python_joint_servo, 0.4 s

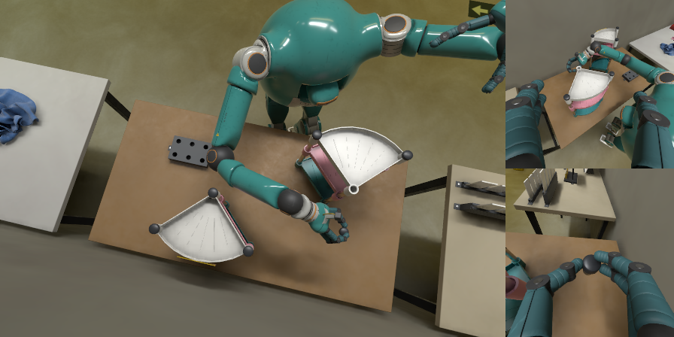R joints 74 48 -27 93 -102 63 -113, 635 -65 279, 47 68 -56, 88 -43 22, 18, tips 0 -18 145, 12 14 145, -12 21 147. L joints 115 78 -10 100 -57 102 -71, 325 186 638, 41 -70 -58, -86 -51 0, 126, tips 0 75 145, 12 -74 147, -12 -74 147. Torso joints 442. Base. Camera 586 -337 1208, -21 4 -98, 20 98 -1
right.servo_j([1.299, 0.838, -0.478, 1.627, -1.777, 1.107, -1.977])
right.gripper.move(0.018)
right.move_thumb(0.000, -0.018, 0.145)
right.move_index(0.012, 0.014, 0.145)
right.move_middle(-0.012, 0.021, 0.147)
left.servo_j([2.011, 1.365, -0.169, 1.738, -0.998, 1.776, -1.232])
left.gripper.move(0.126)
left.move_thumb(0.000, 0.075, 0.145)
left.move_index(0.012, -0.074, 0.147)
left.move_middle(-0.012, -0.074, 0.147)
torso.move(0.442)
base.move(0.000, 0.000, 0.000)

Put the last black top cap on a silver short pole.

right.servo_j([1.472, 0.888, -0.436, 1.628, -1.696, 1.252, -1.882])
right.gripper.move(0.016)
right.move_thumb(0.000, -0.016, 0.145)
right.move_index(0.012, 0.017, 0.146)
right.move_middle(-0.012, 0.016, 0.146)
left.servo_j([2.008, 1.366, -0.168, 1.739, -0.998, 1.775, -1.232])
